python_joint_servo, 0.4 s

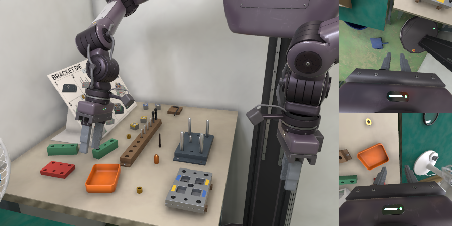R joints 26 70 -53 107 -50 -31 -6, 455 -328 153, 34 1 -94, 87 37 32, 50. L joints 87 38 -124 124 -60 -22 112, 299 138 163, 1 0 -100, -86 -50 0, 24. Torso joints 885. Camera 842 251 531, -72 -57 -39, -62 79 -1
right.servo_j([0.460, 1.224, -0.917, 1.864, -0.868, -0.533, -0.109])
right.gripper.move(0.050)
left.servo_j([1.513, 0.656, -2.159, 2.166, -1.053, -0.382, 1.952])
left.gripper.move(0.024)
torso.move(0.885)

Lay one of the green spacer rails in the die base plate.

right.servo_j([0.511, 1.454, -1.064, 1.900, -0.937, -0.311, 0.059])
left.servo_j([1.514, 0.656, -2.158, 2.166, -1.054, -0.380, 1.952])
